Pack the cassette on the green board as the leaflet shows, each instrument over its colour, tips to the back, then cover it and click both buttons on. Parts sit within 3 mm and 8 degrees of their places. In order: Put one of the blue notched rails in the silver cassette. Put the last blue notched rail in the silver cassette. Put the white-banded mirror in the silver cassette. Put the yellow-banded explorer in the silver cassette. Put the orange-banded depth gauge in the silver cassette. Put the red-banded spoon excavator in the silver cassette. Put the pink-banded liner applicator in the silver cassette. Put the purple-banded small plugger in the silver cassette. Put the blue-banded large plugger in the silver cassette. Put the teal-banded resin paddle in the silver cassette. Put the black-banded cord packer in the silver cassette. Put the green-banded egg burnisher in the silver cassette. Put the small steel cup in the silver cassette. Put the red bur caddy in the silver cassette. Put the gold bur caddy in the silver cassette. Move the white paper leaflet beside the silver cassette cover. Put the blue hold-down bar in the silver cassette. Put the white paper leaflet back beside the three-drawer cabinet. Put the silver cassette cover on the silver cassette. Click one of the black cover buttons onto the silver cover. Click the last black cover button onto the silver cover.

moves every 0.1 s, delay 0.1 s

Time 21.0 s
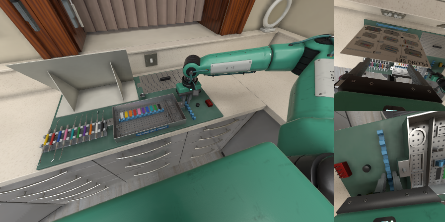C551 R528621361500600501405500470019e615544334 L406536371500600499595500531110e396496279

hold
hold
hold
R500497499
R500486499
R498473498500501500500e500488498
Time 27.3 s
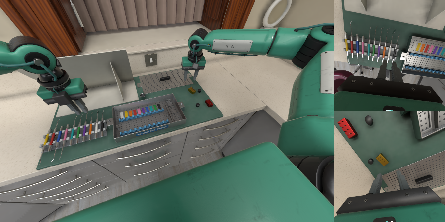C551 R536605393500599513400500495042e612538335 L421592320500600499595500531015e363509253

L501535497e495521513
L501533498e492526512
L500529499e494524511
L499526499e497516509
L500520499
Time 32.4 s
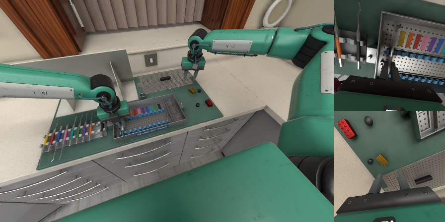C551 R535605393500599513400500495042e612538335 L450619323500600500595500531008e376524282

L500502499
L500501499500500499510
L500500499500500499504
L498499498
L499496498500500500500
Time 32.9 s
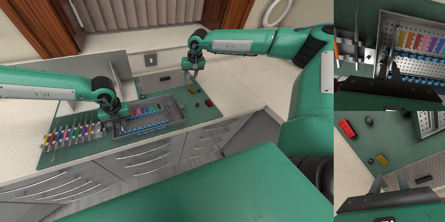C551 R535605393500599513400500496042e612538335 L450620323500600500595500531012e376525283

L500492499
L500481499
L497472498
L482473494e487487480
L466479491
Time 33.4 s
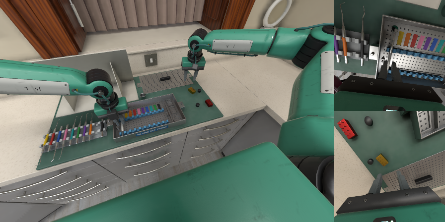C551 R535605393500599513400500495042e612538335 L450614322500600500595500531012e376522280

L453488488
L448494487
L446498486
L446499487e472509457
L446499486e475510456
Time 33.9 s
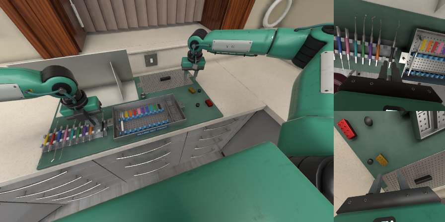C551 R535605393500599513400500495042e612538335 L424608317501600500595499531012e360522261

L446499486e477512456
L446499486e480513457
L445499487e481521458
L446500487e482528459
L447501487
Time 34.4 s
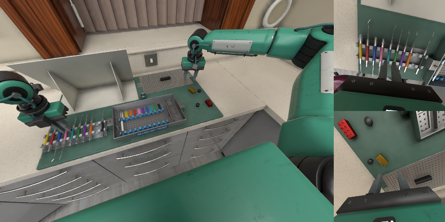C551 R535605393500599513400500495042e612538335 L396608310501600500595499531012e347529236

L451505488
L457508490
L470513493
L483515495
L494511498
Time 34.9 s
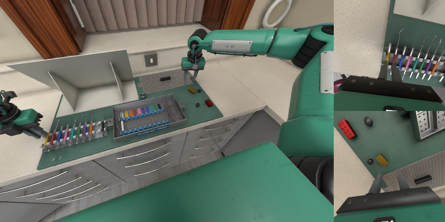C551 R535605393500599513400500495042e613538335 L376612305501600500595499531012e343540220

hold
L501499499
hold
hold
hold
hold
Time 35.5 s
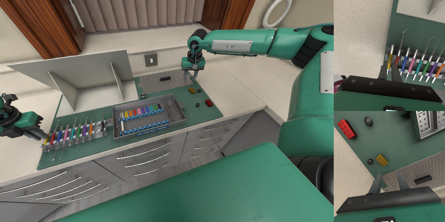C551 R535605393500599513400500495042e612538335 L374615305501600500595499531012e342542219

L501499500
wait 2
L501499499
hold
L501502498
L502506497
L502509497
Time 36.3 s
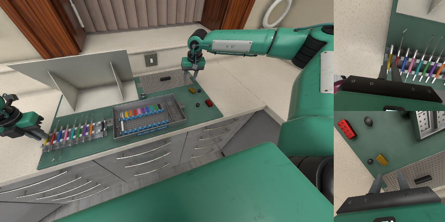C551 R535605393500599513400500495042e612538335 L374615305501600500595499531012e342542219

L501510499
L500508499
L500505499
L501503499
R501499499
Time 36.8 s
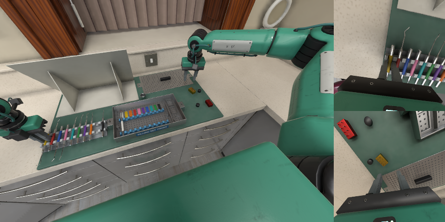C551 R535605393500599513400500495042e612538335 L374620304501600500595500531012e342543220

L501500499500500500488
hold
hold
hold
L501492499
L501480499500501500500
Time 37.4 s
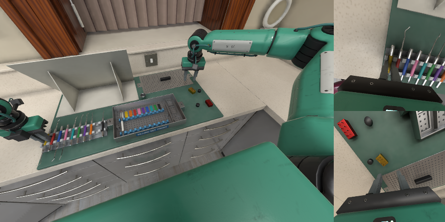C551 R535605393500599513400500495042e613538335 L374620304501600499595500531008e342543220

L507472501500508500500
L519471504500521500500
L530477506500531500500
L535487507500536500500
L535494507500538500500e506488527
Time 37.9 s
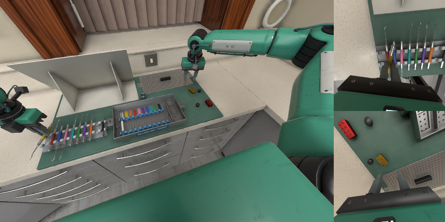C551 R535605393500599513400500496042e613538335 L381609306501600500600499505008e343540223

L536497508500539500500
L536498508500539500500
L536499507500539500500
L536499507500539499500e509493530
L535499508500539499500e510493530
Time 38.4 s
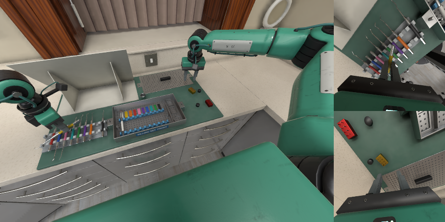C551 R535605393500599513400500496042e612538335 L401607311500600499575499433008e346535237

L535499507501539499500e512493530
L536499507501539500500e513496532
L536499507501539500500e515496533
L536499507500539500500
L536499508500539500500
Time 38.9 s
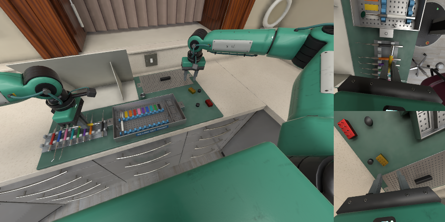C551 R535605393500599513400500496042e612538335 L420607315500600499513499401008e352531252

L535499508500539500500
L535499507500539499500
L535499507500539499500e519500530
L535500507500539500500e520501530
L535501507501539500500e523501530
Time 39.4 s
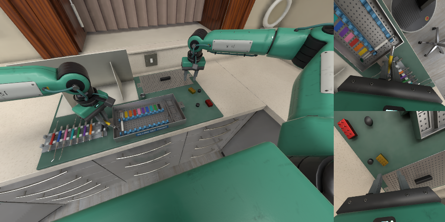C551 R535605393500599513400500495042e612538335 L438607320500600499445499416008e362531269

L535506507501539500500
L533510507500537499500
L527515505500530499500
L517518503500519499500
L507514500501509500500
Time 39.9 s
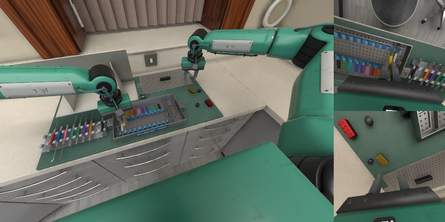C551 R535605393500599513400500496042e612538335 L454612323500600499407500464008e373534283

L502507499
L500501498500501500500
hold
L499499499
hold
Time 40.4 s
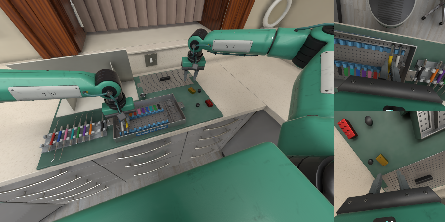C551 R535605393500599513400500495042e612538335 L456615324500600499405500469008e374537286

hold
hold
L498499498
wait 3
L499503499
L498507500
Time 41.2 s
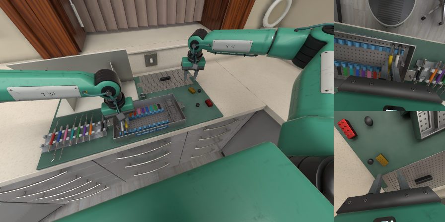C551 R535605393500599513400500495042e612538335 L455615324500600499405500469008e374537285

L499510500
L499509499
L500507498
L500504499e503499502
L500502499e503499502
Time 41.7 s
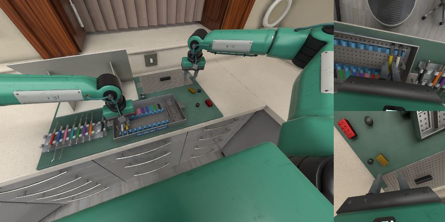C551 R535605393500599513400500495042e612538335 L455620324500600499405500469008e374540286

L499500499500500500510
L499500498500500500504
L499499499
L500496499
L500492499
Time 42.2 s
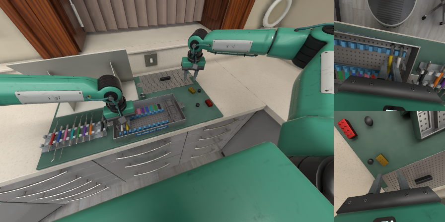C551 R535605393500599513400500495042e612538335 L455620324500600499405500469012e375539286

L498483498
L494475498
L482473496
L468477493500500500503
L456485492e471496466
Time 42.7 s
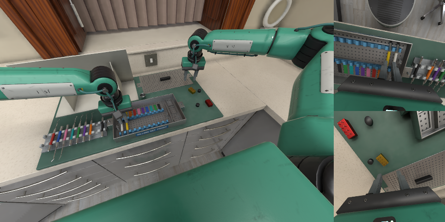C551 R535605393500599513400500495042e612538335 L452611323500600499405500469012e372535282

L451492491e470500463
L451498491e472505463
L451502491e474508463
L455506492e478509466
L461510493
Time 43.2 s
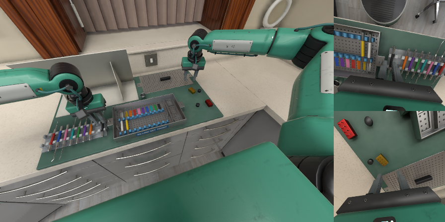C551 R535605393500599513400500495042e612538335 L430608320501600499405500469015e357535263

L473514495
L485515496
L494510498
hold
L500500499501499500500
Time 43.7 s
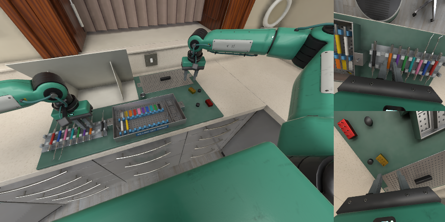C551 R535605393500599513400500495042e613538335 L415614317500600499405500469015e351540254

hold
hold
hold
hold
L501499500
L502499500
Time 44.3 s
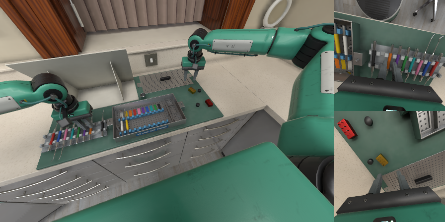C551 R535605393500599513400500495042e612538335 L415614317500600499405500469015e351540253

hold
hold
hold
L499504498
L499508498500501501500
L499510498
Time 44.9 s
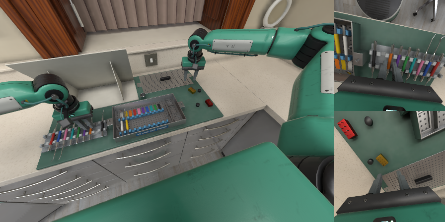C551 R535605393500599513400500495042e612538335 L415616318500600499405500469015e351540254

L500509499
L501508499
L501505499
L500502499
hold
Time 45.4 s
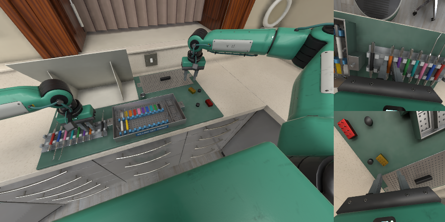C551 R535605393500599513400500495042e612538335 L416620317500600499405499469015e351542255

hold
L500499499501500500485
hold
hold
hold
L501497499
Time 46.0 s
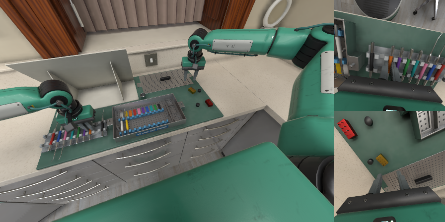C551 R535605393500599513400500495042e612538335 L415620317499600500405500469008e351543255

L501487499
L504477500e503488502
L516473502e508484511
L529475504e514485522
L540482506499500500500e520488532
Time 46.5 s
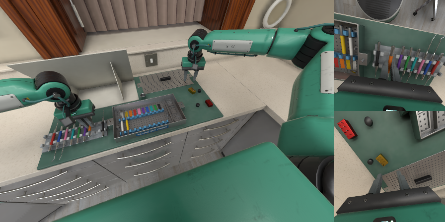C551 R535605393500599513400500495042e613538335 L420611318500600500405500469008e352539256

L545489508e524491537
L549494508e528492540
L549498507e530495539
L548500507e531497537
L545503507e530500534
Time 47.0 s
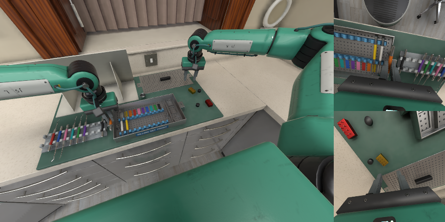C551 R535605393500599513400500496042e612538335 L444607323499600499405499469008e365533274

L540507506e529503531
L533512504e526506526
L520516502
L508517500
L500511499
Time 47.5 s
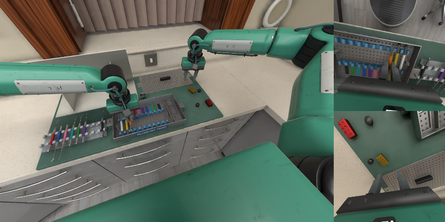C551 R535605393500599513400500496042e612538335 L460613325499600499405499469008e378534288

hold
hold
hold
hold
hold
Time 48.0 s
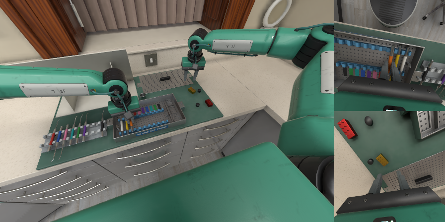C551 R535605393500599513400500495042e612538335 L460615325499600499405499469008e379536289

hold
L498499498
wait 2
L500499499
hold
L500501499
L500505499
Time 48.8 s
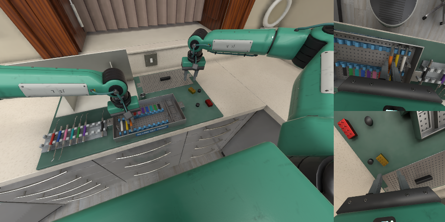C551 R535605393500599513400500496042e612538335 L460615325499600499405499469008e379536289

L500508499
L499509499500500499500
L499508499
L499506499
L500503498
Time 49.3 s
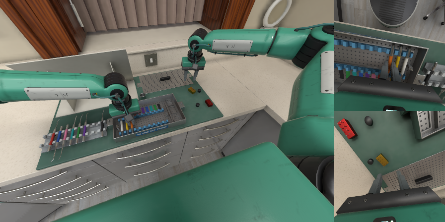C551 R535605393500599513400500495042e612538335 L460619326500600499405500469008e379539289

L500501498
L500500499500500500510
L499499499500500500504
hold
hold
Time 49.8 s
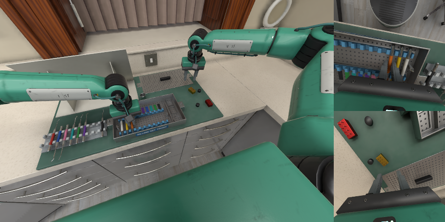C551 R535605393500599513400500495042e612538335 L460620325500600499405500469012e379539290

L500498499
L500495499
L498487498
L494476497
L484472495
L468475491e477487474
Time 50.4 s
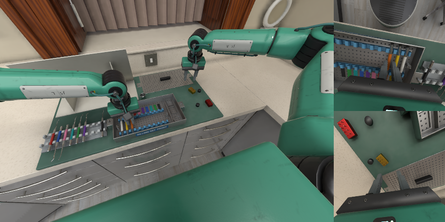C551 R535605393500599513400500495042e612538334 L459615325500600499405500469012e377537288

L455482488500500500503e469491465
L448490486
L445497486
L444500486500500501500
L444500485e471505454
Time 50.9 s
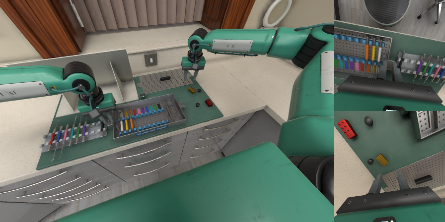C551 R535605393500599513400500495042e612538335 L437607320500600499405500469015e361534269

L444499485
L445499486
L444499486
L444499486
L445500486e486509455
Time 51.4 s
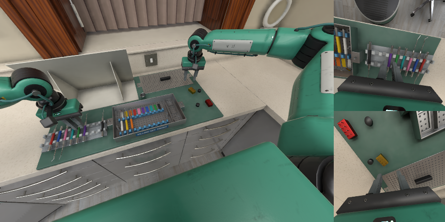C551 R535605393500599513400500495042e612538335 L408607313500600499405500469015e347539244

L448503486e490508460
L452507487
L463512490
L476517494
L489515497
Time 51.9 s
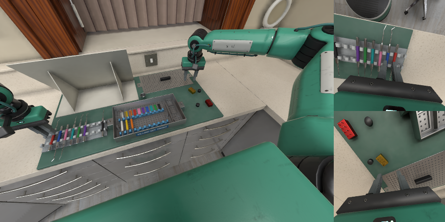C551 R535605393500599513400500495042e612538335 L384610307501600499405500469015e342545224

L497507498
hold
hold
hold
L500499500
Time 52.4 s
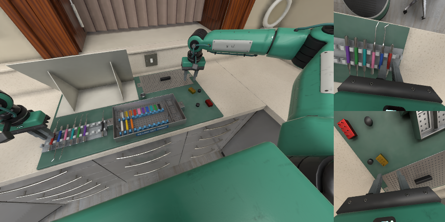C551 R535605393500599513400500495042e612538335 L379615306500600499405500469015e342547222

L500500500
L501503500
L502507499
L502509499501500500500
L501509499
